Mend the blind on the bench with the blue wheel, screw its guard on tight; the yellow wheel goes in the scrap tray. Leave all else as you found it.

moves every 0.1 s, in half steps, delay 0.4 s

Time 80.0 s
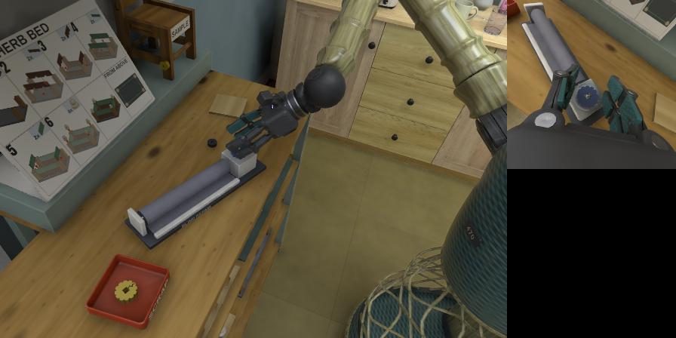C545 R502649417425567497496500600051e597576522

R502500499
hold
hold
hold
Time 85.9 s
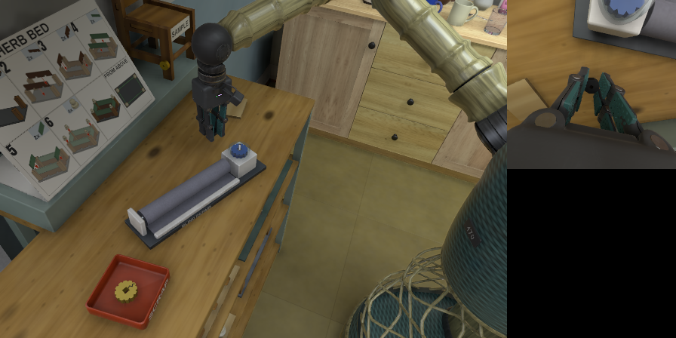C545 R485656438500600500431500428020e580580511

R519478476500444500500
R524482472500444500500
R526488468500444500500
R530494466500444500500
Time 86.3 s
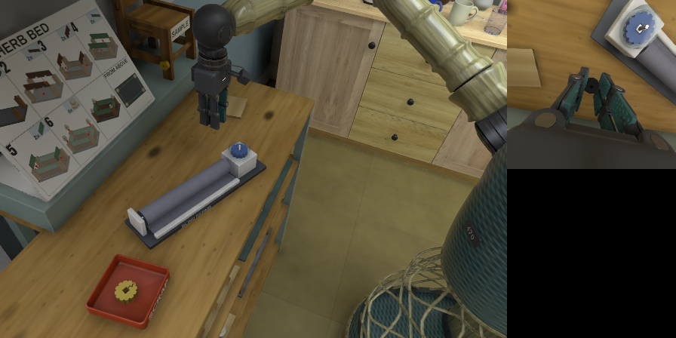C545 R486647436500600500467500405020e581579511

R531498464500444500500
R532500463500444500500
R531500464500444500500
R531502464499444498500
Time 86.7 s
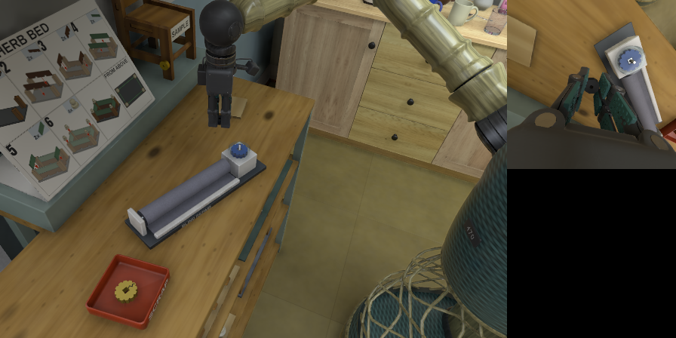C545 R492643430500600500509500400020e581580512

R529502465499446498500
R524504469500450500500e492518502
R518506479500464500500e485544510
R509508491500478500500e481566515
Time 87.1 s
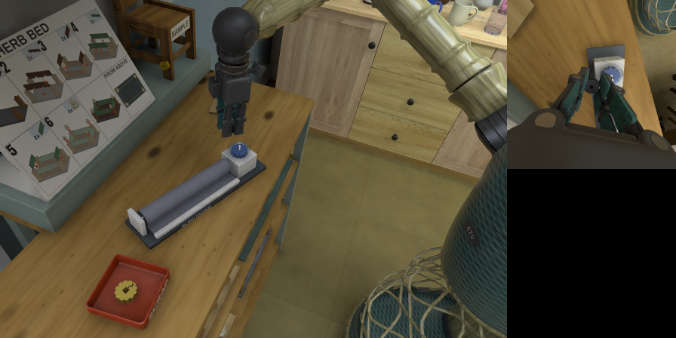C545 R498643423500600501549501413020e580581511

Re488546511
R500502500499496498500
hold
hold
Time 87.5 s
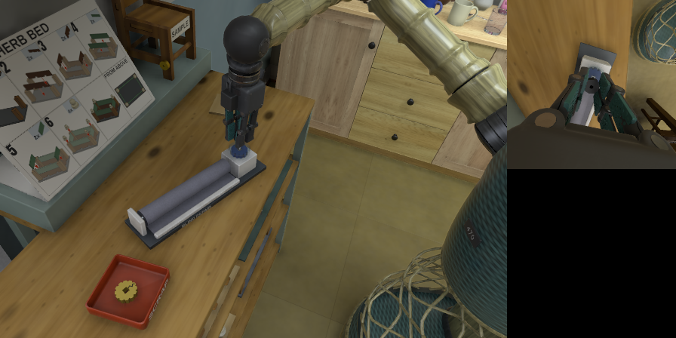C545 R503644417500600501574501433020e577589513

R501506497
R500512496
R500514496
R501510497
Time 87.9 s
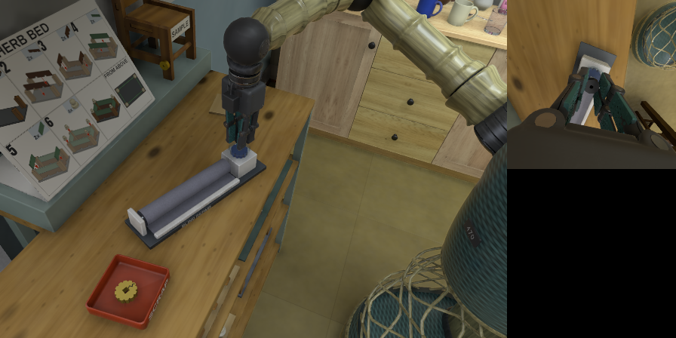C545 R503645417500600500576500435020e576591513

R502508499
hold
R502508499500500500500
hold
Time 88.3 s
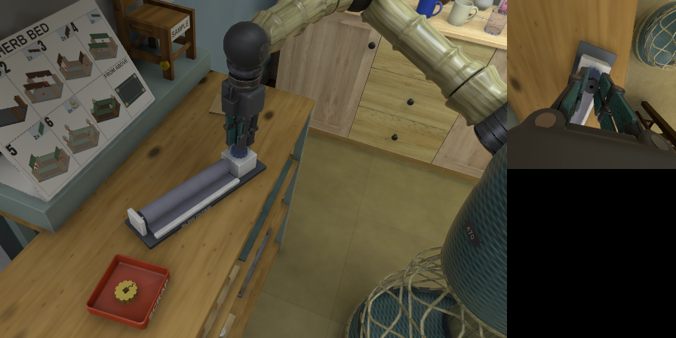C545 R503647417500600500576500435020e576592513

hold
R501502497
R501498497
R500496500
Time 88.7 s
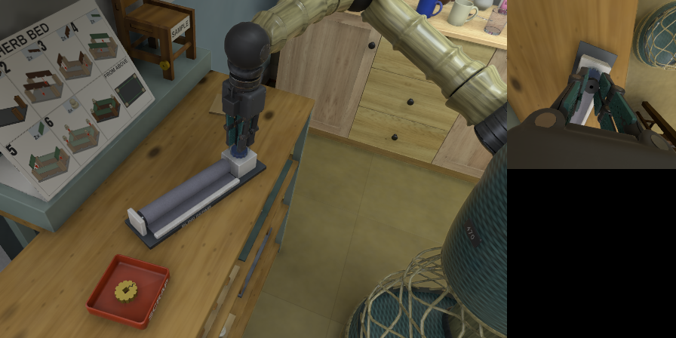C545 R503647417499600500576501435020e576592513

R500500500
R500504500
R500504500
R502502499
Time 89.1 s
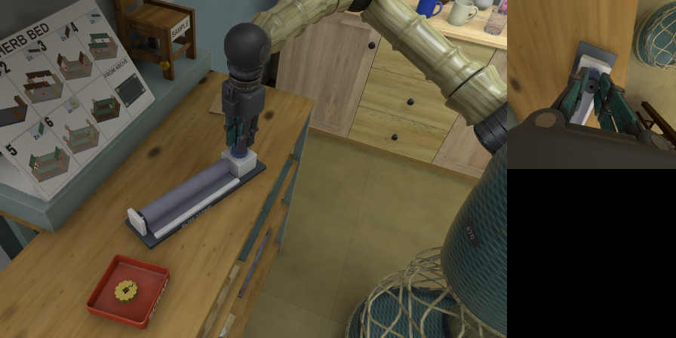C545 R503647417500600500576500435020e576592513

hold
hold
R499500498
hold
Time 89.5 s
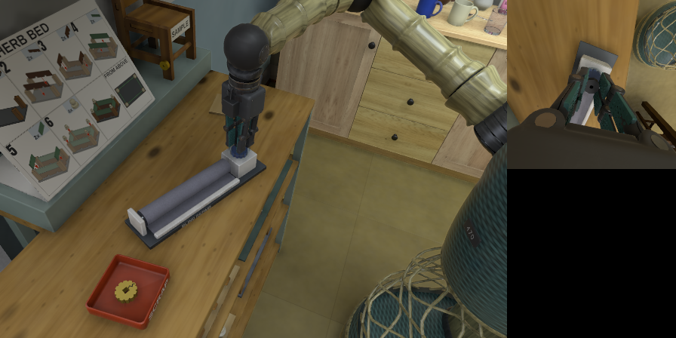C545 R503648417500600500576500435020e576592513

R500506500
R502510499500508500500
R502508499500544500500
R501504497500584500500
R501504497500604500500e503488496
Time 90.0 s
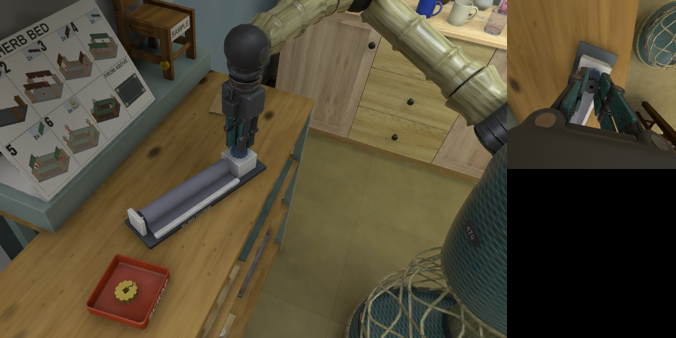C545 R503648417500600500576500435020e576592513

R501504497500608500500
R499504498500608500500
R499504498500608500500
R499504498500608500500
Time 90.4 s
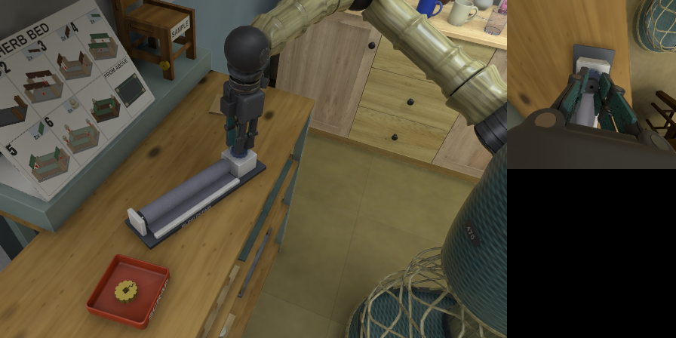C545 R503649417500600500544500410020e577590513

R501504497500608500500
R501504497500608500500
R501504497499608498500
R501504497499608498500e504482495
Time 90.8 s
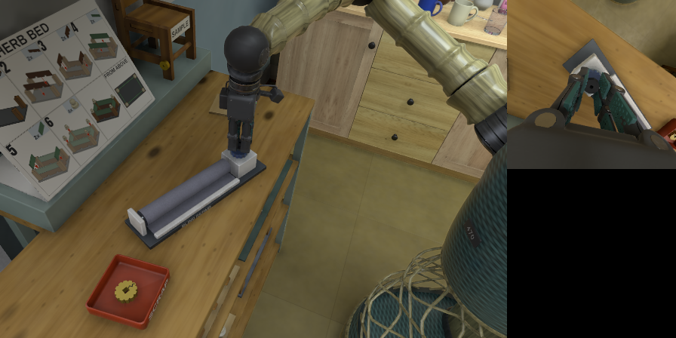C545 R503649417500600500467500406020e578585512

R501504497500608500500
R501504497500608500500
R501504497500608500500
R501504497500608500500
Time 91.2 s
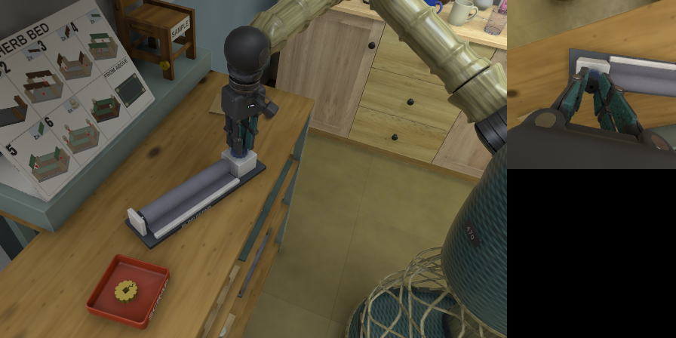C545 R503649417500600500410500457020e579580510

R501504497499608498500
R501504497499608498500
R501504497500608500500
R501504497500608500500e509472486
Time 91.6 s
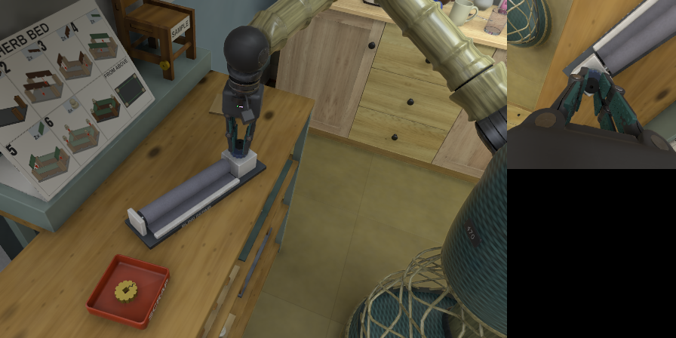C545 R503649417500600500406500534020e581574508

R501504497500608500500
R501504497500608500500
R503504496498610501500
R502504495498612501500
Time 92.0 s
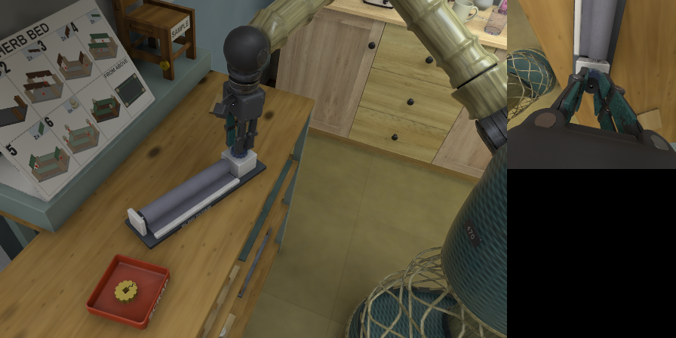C545 R503649417500600500458500591020e583567505

R502504495499612498500
R502504495499614498500
R502504495500614500500
R502504495500614500500
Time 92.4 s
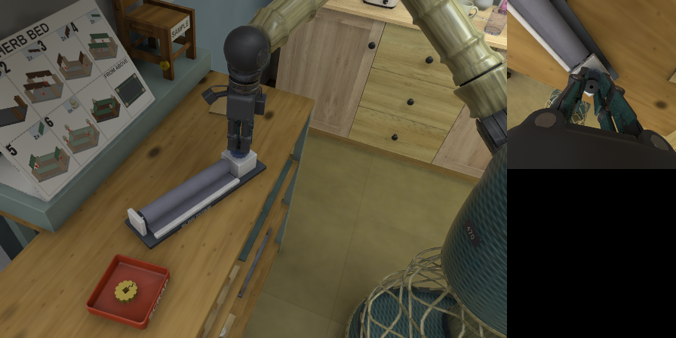C545 R503649417499600500536500593020e585559500

R502504495499612498500
R502504495499612498500
R502504495500614500500
R502504495500608500500e512454444
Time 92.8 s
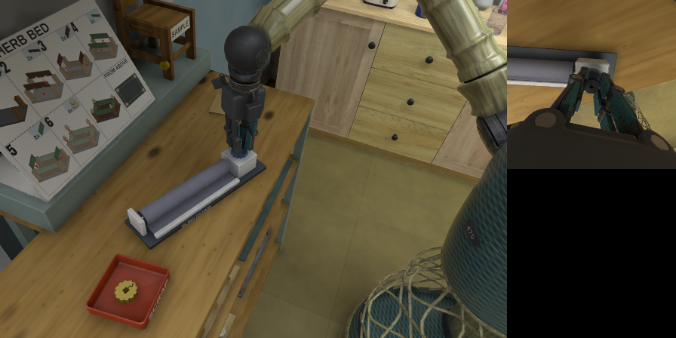C545 R503649417500600500593500536020e588549492

R501504493499584498500
R501504493499558498500e508462442
R503504492499546498500e515438400
R503504492499544498500e519430368
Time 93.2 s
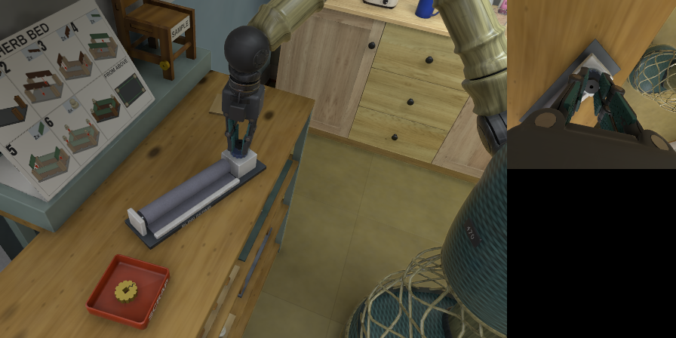C545 R503649418500600500590501455020e591538481

R503504492500542500500e519440359
R501504493500530500500e512464397
R501504493500514500500
hold
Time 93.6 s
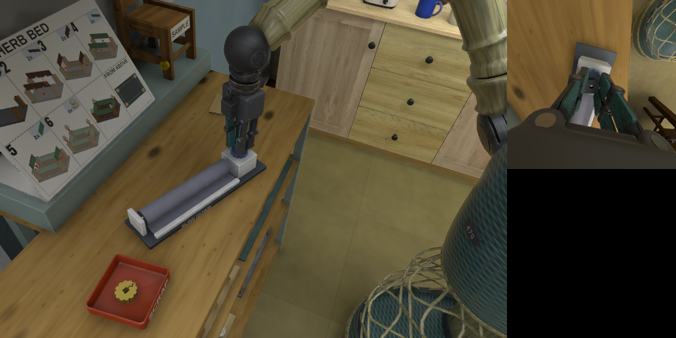C545 R503649418500600500562500422020e594527462

hold
R501504493500500500516
hold
hold
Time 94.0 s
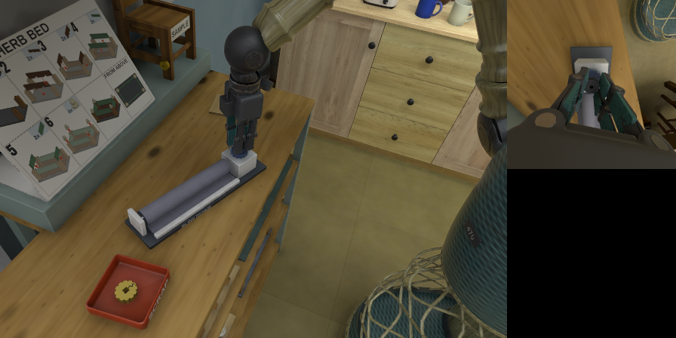C545 R503649418500600500548500412020e596522449

hold
R501498502500486500500
R500500500500446500500
R500500500500408500500
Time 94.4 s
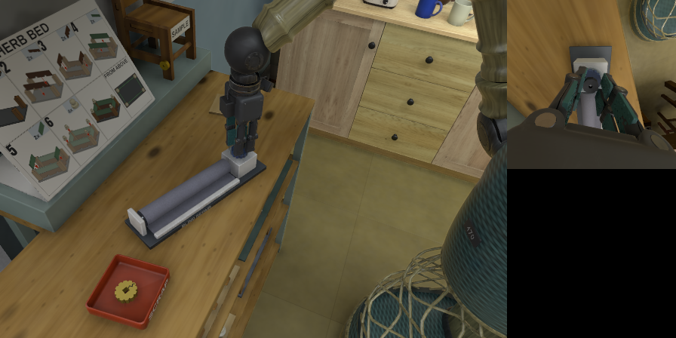C545 R503649417500600500548500412037e596522449

R499500503500390500500
R499498503500388500500
R499500498500388500500
R499500498498388501500
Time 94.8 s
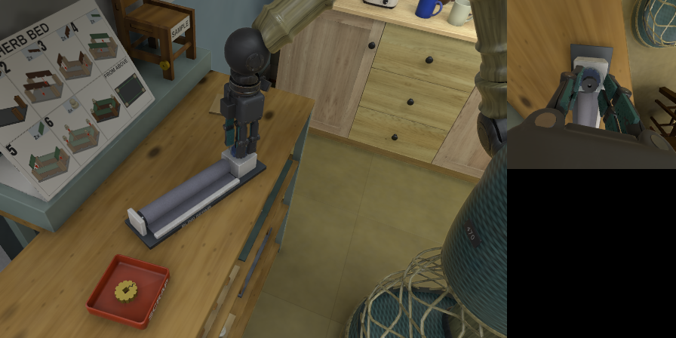C545 R503649417500600500569500428037e595525458

R500500500498390501500
R503500501500390500500
R502500499500388500500
R499500498500388500500
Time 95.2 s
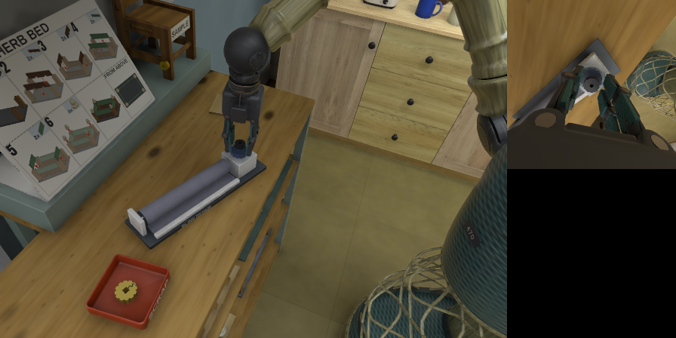C545 R503649417500600500600500503037e592535477

R500500500500390500500
R500500500500388500500
R502500499498388501500
R500500500498388501500
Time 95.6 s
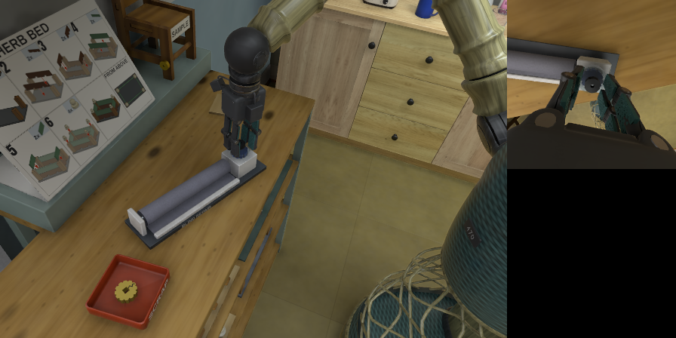C545 R503649417500600500565500576037e588547490

R500500500500388500500
R499500498500390500500
R501500497500392500500
R502500499500392500500
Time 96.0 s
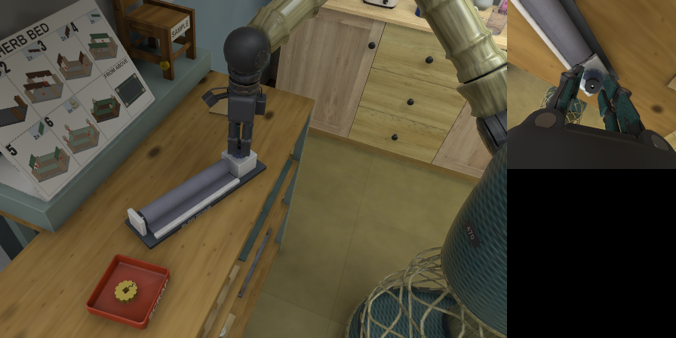C545 R503649417500600500488500599037e585558499

R500500500500394500500
R500500500500394500500
R500500500500394500500
R500500500500394500500
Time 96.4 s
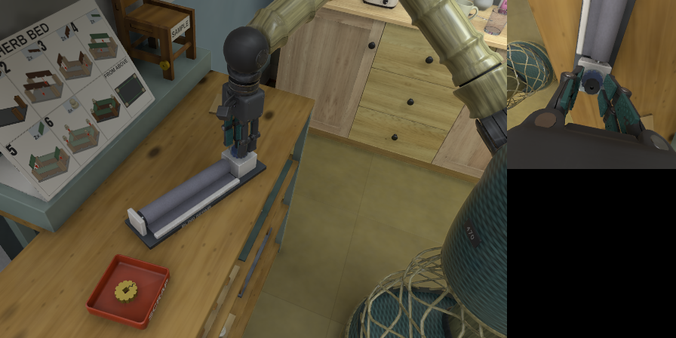C545 R503649417500600500420500559037e583566504

R500500500500394500500
R501500497500394500500
R502500499500394500500
R500500500500394500500
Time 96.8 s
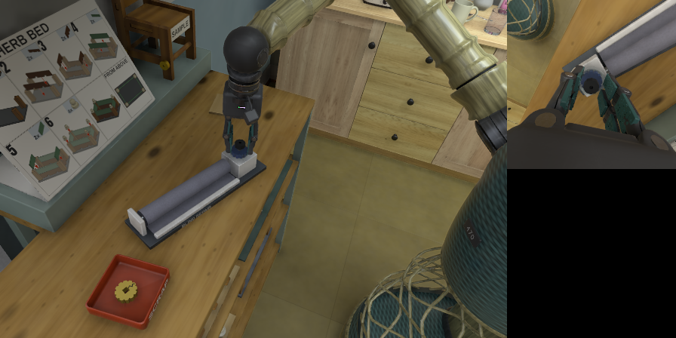C545 R503649417500600500401500485037e581573508

R500500500500392500500
R500500500500392500500
R502500499500394500500
R502500499500394500500
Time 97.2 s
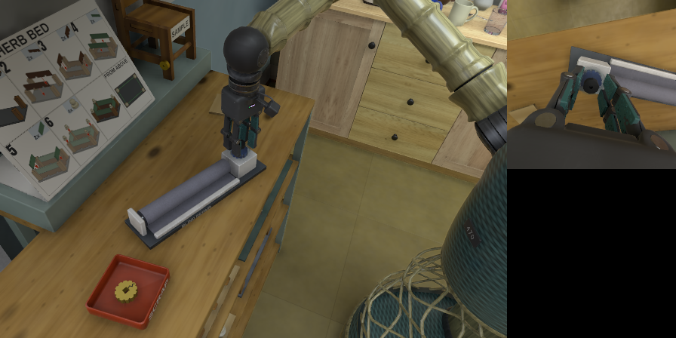C545 R503649417500600500441500419037e579579510

R499500498500400500500
R499498498500412500500
R500500500500420500500e492528506
R501500502500442500500e494532510
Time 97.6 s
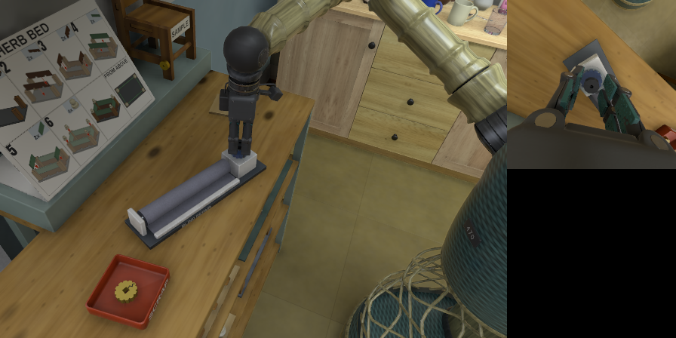C545 R503649417500600500516500401037e578584512

R500500500500474500500
hold
R501500497500500500463
hold
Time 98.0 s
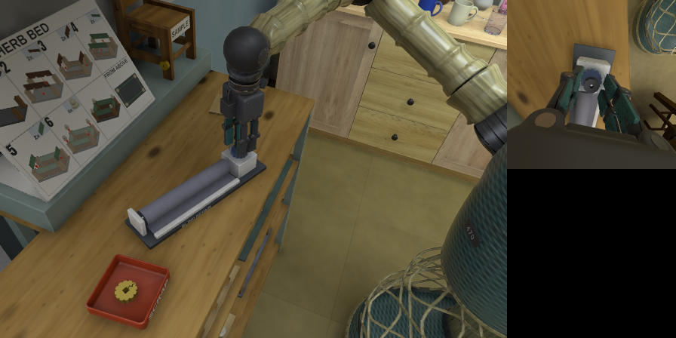C545 R503649417500600500572500431037e577590513

R500500500
hold
hold
R500500500500528500500
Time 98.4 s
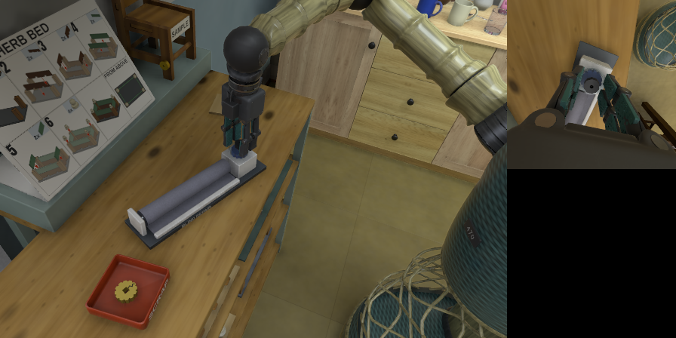C545 R503649417500600500576500435025e576590513

R500500500500570500500
R500500500500598500500
R500500500500606500500e504482495
R500500500500608500500
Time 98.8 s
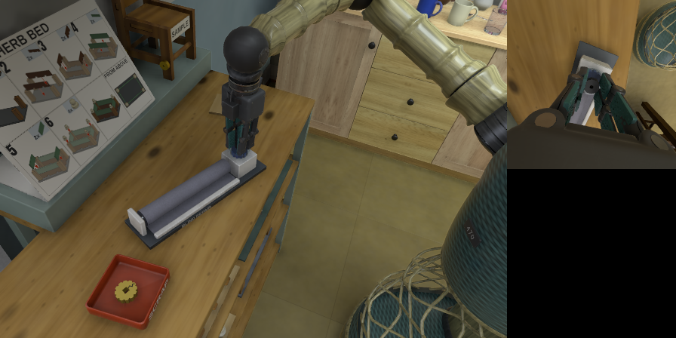C545 R503649417500600500575500433022e577590513

R500500500500608500500
R500498500500606500500
R500498500500606500500
R500498500500606500500
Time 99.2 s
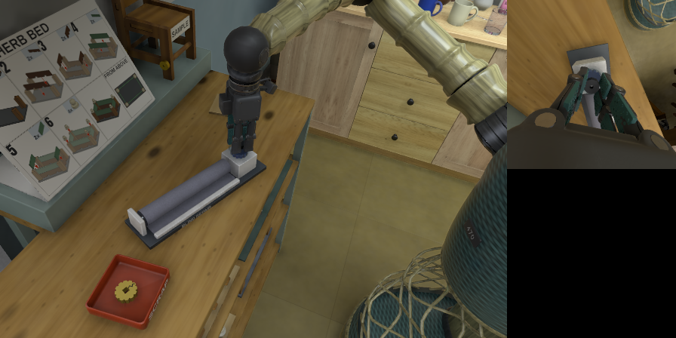C545 R503649417500600500514500401022e578586512

R500498500500608500500
R500498500500606500500e504478491
R500498500500606500500
R500498500499606498500
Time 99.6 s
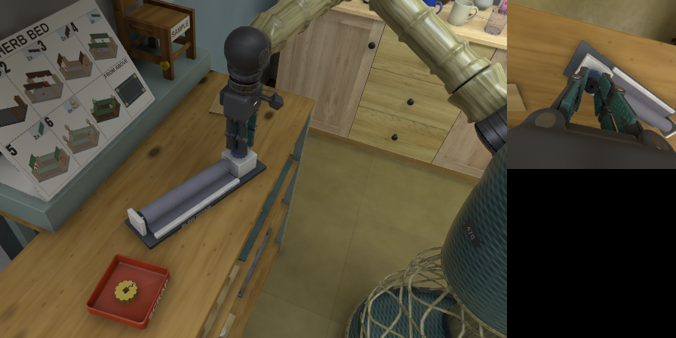C545 R503649417500600500439500421022e579580510

R500498500499608498500
R500498500500606500500
R500498500500606500500
R500498500499606498500
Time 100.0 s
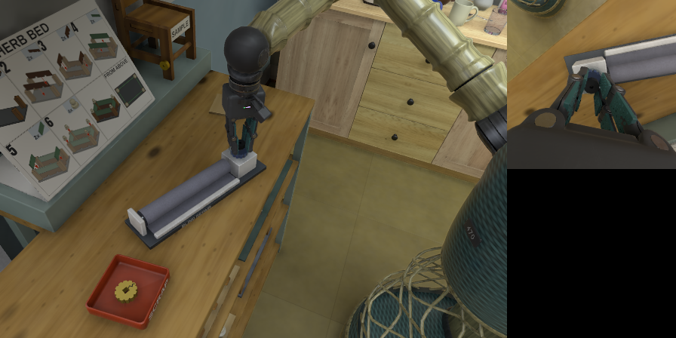C545 R503649417500600500401500488022e581575508

R500498500499608498500
R499498498499608498500
R499498498499608498500
R500498500500610500500
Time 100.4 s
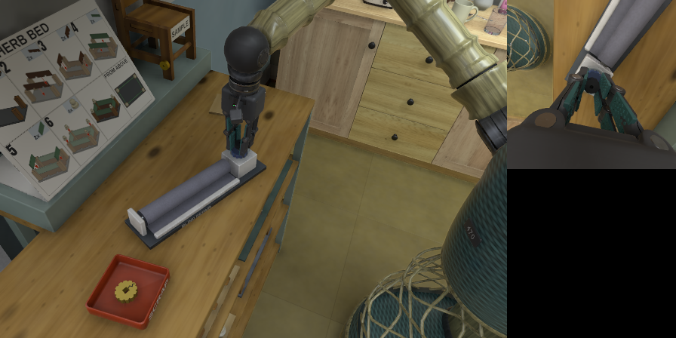C545 R503649417500600500421500562022e583568505

R500498500500612500500
R500498500500612500500
R501498497500612500500
R501498497500612500500e514460466
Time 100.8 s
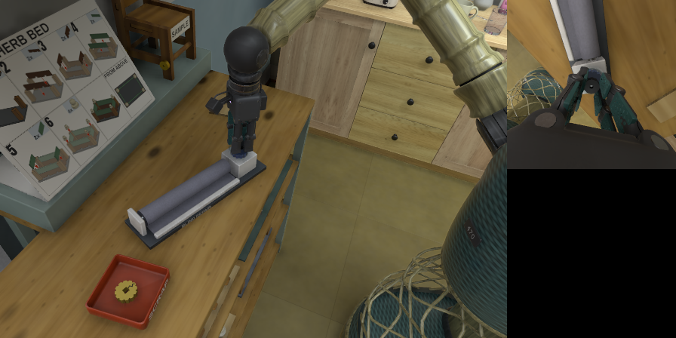C545 R503649417500600500490500600022e585559500

R501498497500610500500
R501498497500612500500
R501498497500612500500
R501498497500612500500
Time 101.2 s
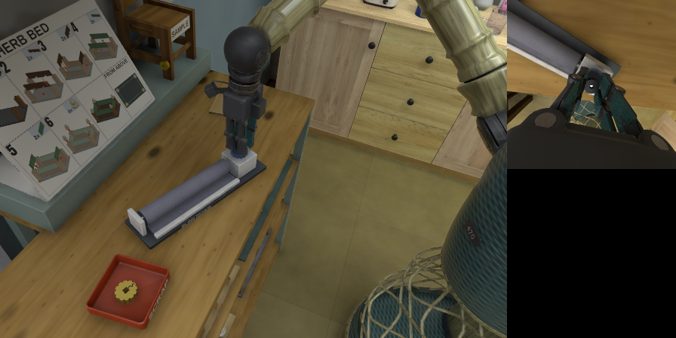C545 R503649417500600500567500574022e588550493

R501498497500612500500
R501498497500610500500
R501496497500592500500
R501496497500568500500
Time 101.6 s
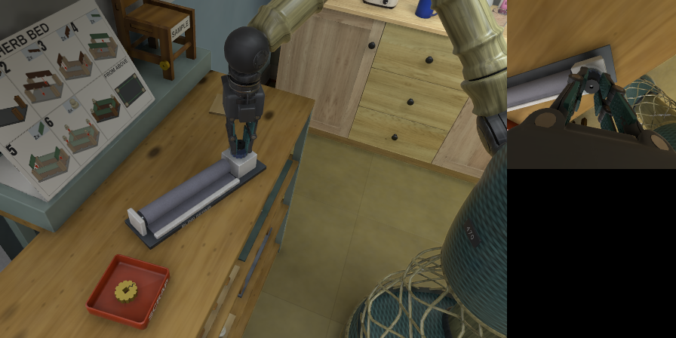C545 R503649418500600500600500501022e591539482

R501498497499552498500e510468445
R501498497499548498500e513452405
R501498497500542500500e516450383
R501498497500526500500e512470419
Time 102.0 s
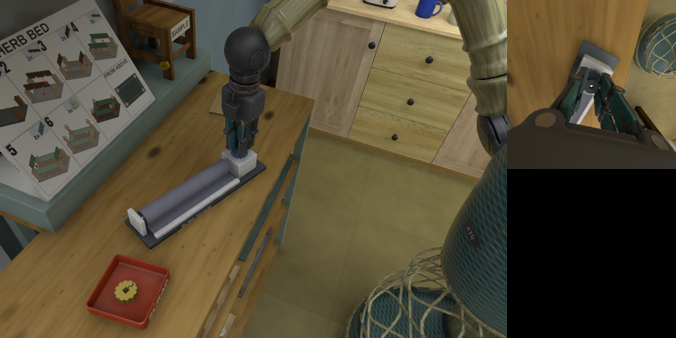C545 R503649418500600501575501433022e594530469

hold
hold
hold
hold
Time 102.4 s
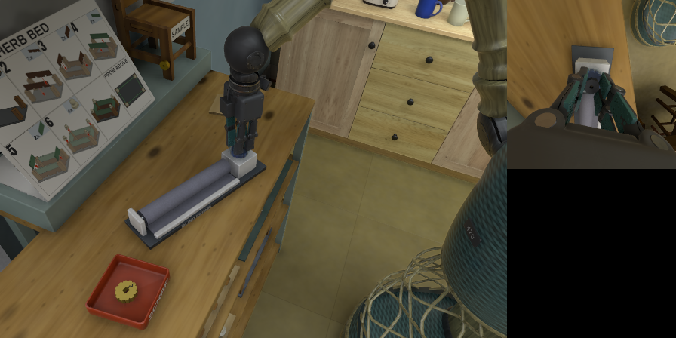C545 R503649418500600500549500413022e596522450

R501496497500500500515
hold
R499496498
hold
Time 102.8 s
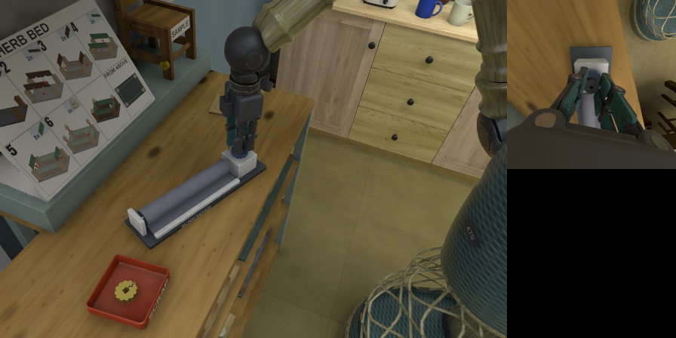C545 R503649418500600500547500412022e596522450

R500502500500488500500
R502502499500448500500
R502500499500410500500
R499500503500392500500
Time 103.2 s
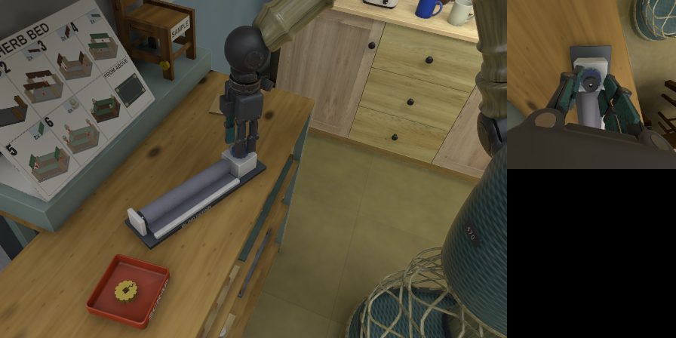C545 R503649417500600500547500412037e596522449

R498500501500388500500
R500500500500388500500
R500500500500390500500
R500500500498390501500
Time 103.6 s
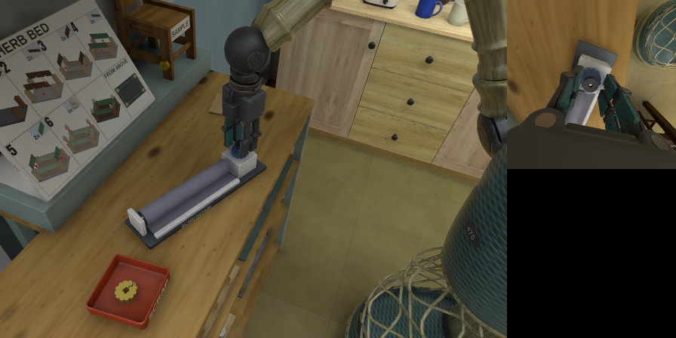C545 R503649417500600500587500451037e595527463

R502500499498388501500
R502500499500388500500
R500500500500388500500
R499500498500390500500
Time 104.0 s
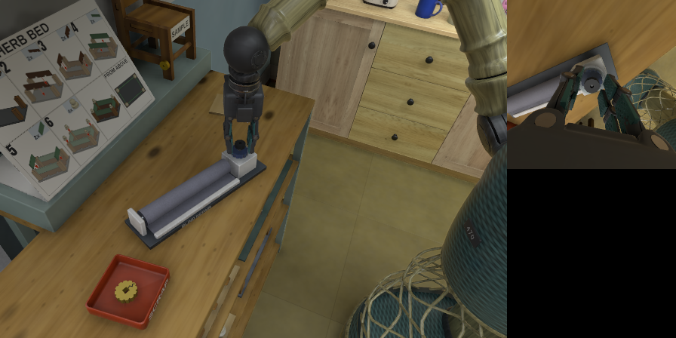C545 R503649417500600500595500531037e591538481

R500500500500390500500
R502500499498388501500
R501500497498388501500
R500502500500388500500
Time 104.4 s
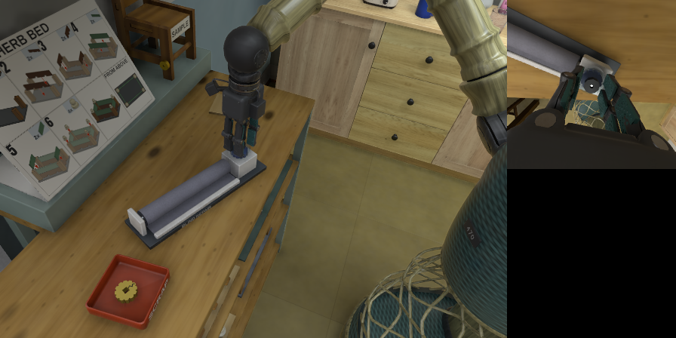C545 R503649417500600500541500591037e588550493

R500502500500390500500
R500500500500392500500
R502500499500392500500
R499500498500394500500
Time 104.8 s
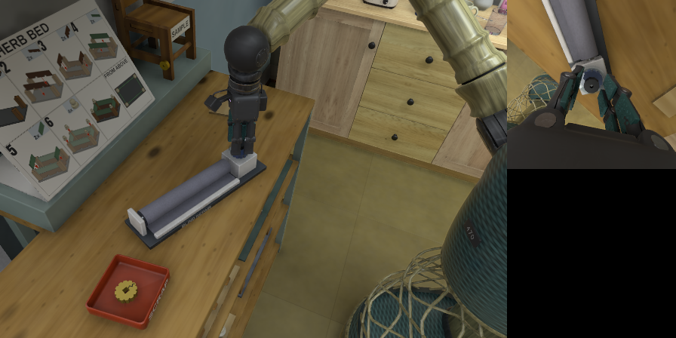C545 R503649417500600500460500592037e585560501

R499500498500394500500
R500500500500394500500
R502500499500394500500
R502500499500394500500
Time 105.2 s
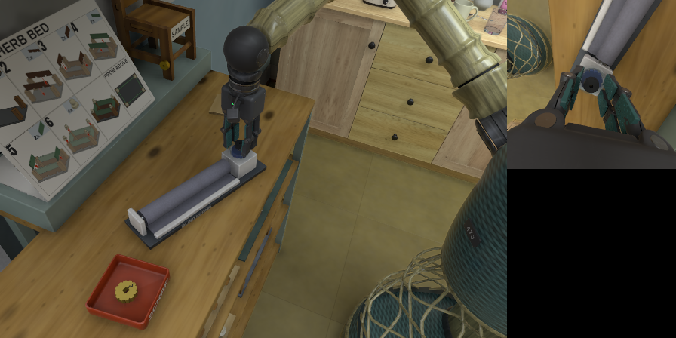C545 R503649417500600500406500535037e582568505

R501500497500394500500
R500500500500394500500
R500500500500394500500
R500500500500394500500
